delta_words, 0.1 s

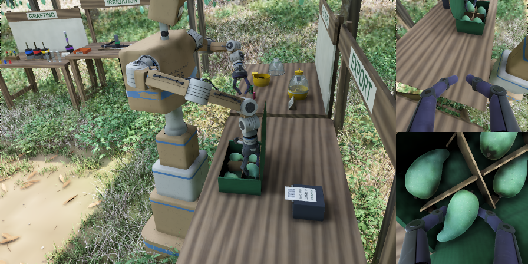R 161 854 1146, 5 100 2, 71 -5 70, 53, tips 0 -35 146, 0 35 147. L 196 739 1749, 5 69 -72, -100 -1 -7, 14, tips 0 15 146, 0 -15 147. Base. Camera 921, -5 49 87, 100 9 0

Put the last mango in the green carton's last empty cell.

R down 18 tipaway 0 close 15t500511498i500482496 L right 0 open 1i500499500
